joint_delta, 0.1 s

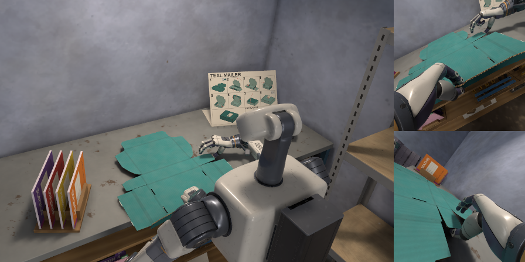R joints 42 25 -7 44 103 -80 -91, 668 -247 879, 27 63 -73, 28 67 68, 49, tips 15 15 125, 24 78 125, 6 79 125, -10 41 66, -22 39 59. L joints 24 22 -65 127 -5 -82 73, 411 -39 860, 13 -32 -94, -98 7 -16, 0, tips 15 -41 124, 24 -53 125, 7 -53 124, -10 -45 59, -21 -41 51. Torso joints 701. Base. Camera -474 625 1923, 69 -49 -54, -53 -84 8

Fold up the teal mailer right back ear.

R500496499502498504502501t500500500i500500500m500500500r500500500l500500500 L499500500498500501500500t506459475i495518490m498516491r500500499l500500500 B500500500
